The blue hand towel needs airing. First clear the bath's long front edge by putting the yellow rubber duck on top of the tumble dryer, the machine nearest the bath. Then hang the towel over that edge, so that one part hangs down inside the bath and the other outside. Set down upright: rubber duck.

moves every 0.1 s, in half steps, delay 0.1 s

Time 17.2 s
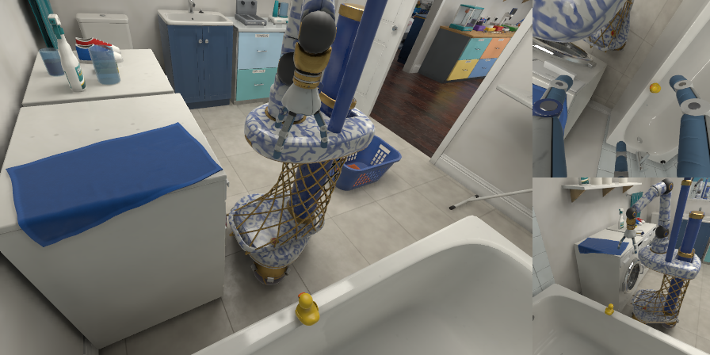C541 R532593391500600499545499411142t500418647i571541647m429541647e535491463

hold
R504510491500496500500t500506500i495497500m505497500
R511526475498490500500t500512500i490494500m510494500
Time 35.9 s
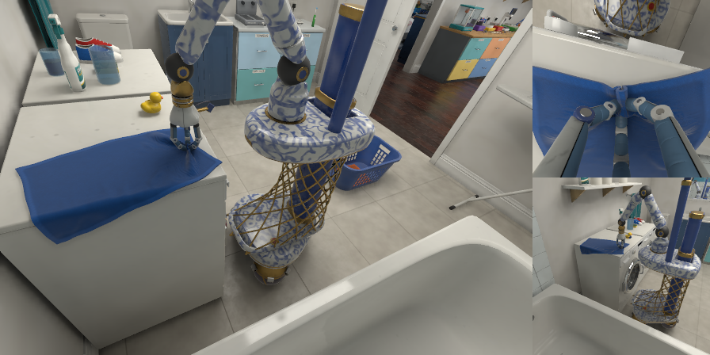C541 R453631428500600500517500401006t500492647i510507647m490507647e496504452

Rt500533476m537478465
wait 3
R504486497
R507470495500498500500
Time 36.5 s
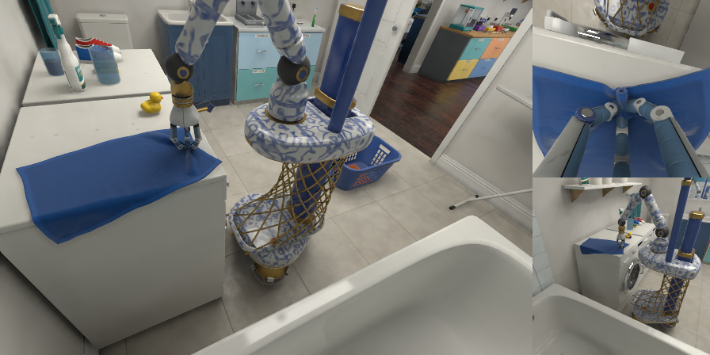C541 R453631428500600500517500401005t500493647i510508646m490508647e496504452

R510452490i465477466
R512436487500496500500
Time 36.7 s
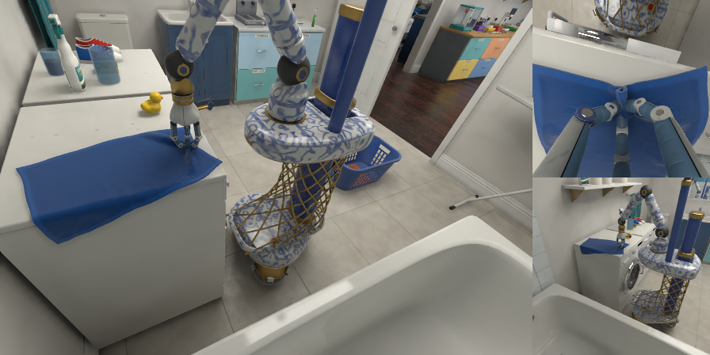C541 R453629427500600500517500402005t500494647i510508646m490508647e498503453

R513418485
R517406482502496500500
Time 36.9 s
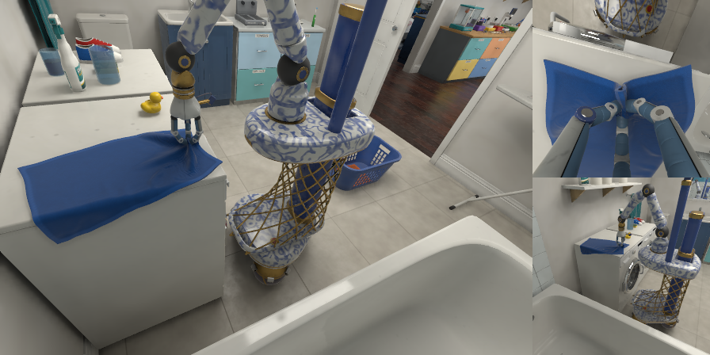C541 R455622426499600500519500402005t500494647i509508646m490508647e503500455

R518394480502494498500
R520384476500492498500
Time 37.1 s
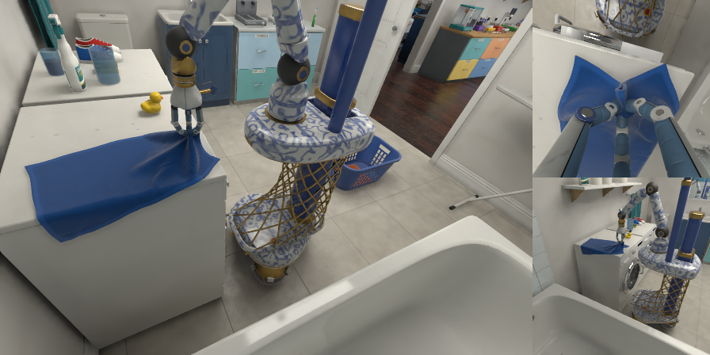C541 R456612424499600500520500402005t500494647i509508646m490508647e509497457

R522382475
R527382470500494500500
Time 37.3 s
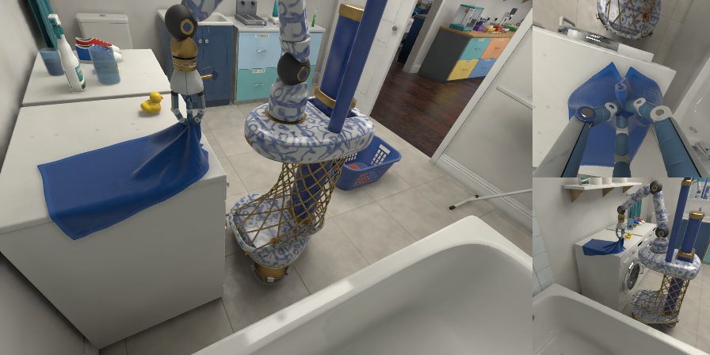C541 R458600422500600500523500403005t500494647i509508646m490507647e516494461

R533388463500492500500
R540392455502494498500
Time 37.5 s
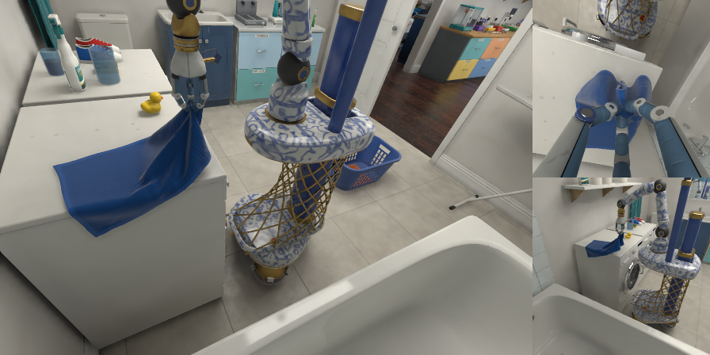C541 R461587419499600500525500403005t500494647i509508646m490507647e522493464

R549400447502494498500
R555412438500492498500
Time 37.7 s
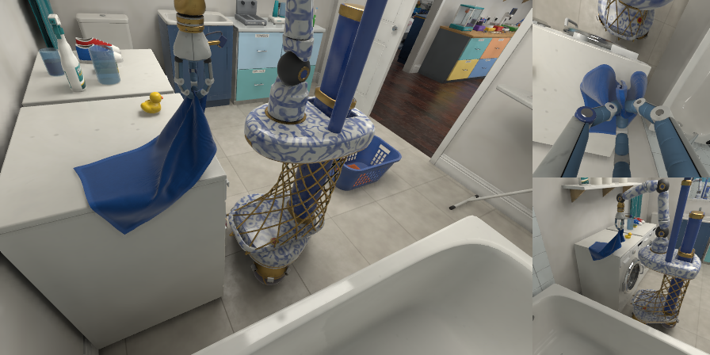C541 R466575414499600500527500404005t500494647i509508646m490507647e526492466

R566426430496488501500
R572438422494484501500
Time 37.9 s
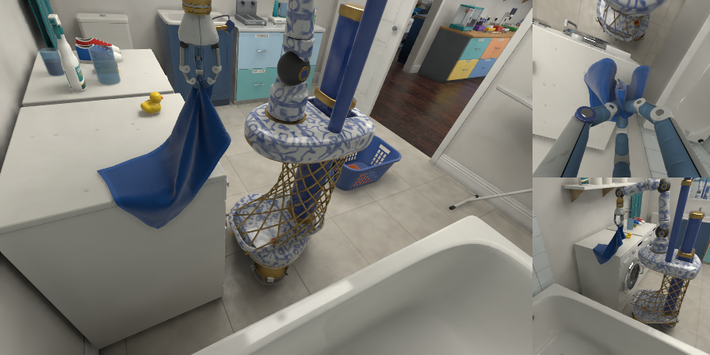C541 R472566408499600500530500404005t500494647i509508646m490507647e528491466

R580456419490476502500
R583472414486470503500
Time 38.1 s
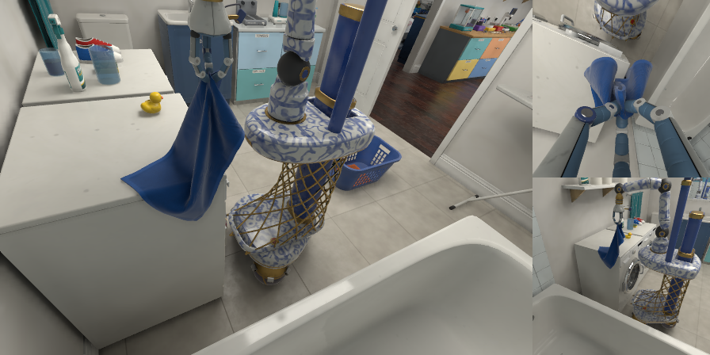C541 R477560402498600499533499406005t500494647i509508646m490507647e529491466

R585486414485466505500
R582498412485466505500
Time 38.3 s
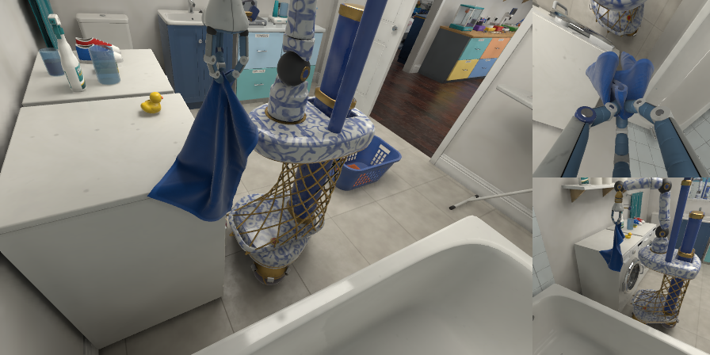C541 R488556391497600493545495411005t500494647i509508646m490507647e531491465

R582508412485466505500
R584514412485468505500
